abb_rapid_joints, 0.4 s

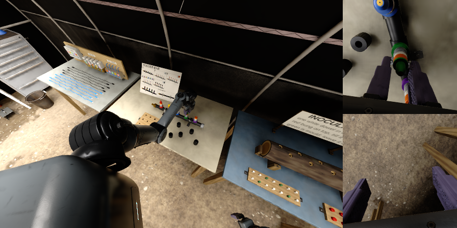R joints 7 -2 -10 92 -2 -99 12, 468 -163 925, 0 0 -100, 0 100 0, 94. L joints 22 15 41 69 -32 -97 -81, 465 567 949, 0 0 -100, 93 35 0, 28. Torso joints 597. Base. Head 73 55. Camera 181 69 1719, 16 55 -82, 96 -29 0
T_ROB_R: MoveAbsJ [7.3,-1.6,-10.4,91.7,-1.7,-99.1,12.2], vmax, fine, tool0;
T_ROB_R: g_MoveTo 94.0;
T_ROB_L: MoveAbsJ [22.0,15.4,41.1,69.4,-31.9,-96.9,-80.8], vmax, fine, tool0;
T_ROB_L: g_MoveTo 28.4;
Set_torso [596.6];
Set_base [0.0,0.0,0.0];
Set_head [73.4,54.9];

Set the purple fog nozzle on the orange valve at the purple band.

T_ROB_R: MoveAbsJ [7.2,-1.6,-10.3,91.8,-1.7,-99.2,12.1], vmax, fine, tool0;
T_ROB_L: MoveAbsJ [22.9,12.9,45.3,76.3,-34.5,-103.7,-83.5], vmax, fine, tool0;
Set_base [-0.1,0.1,0.0];
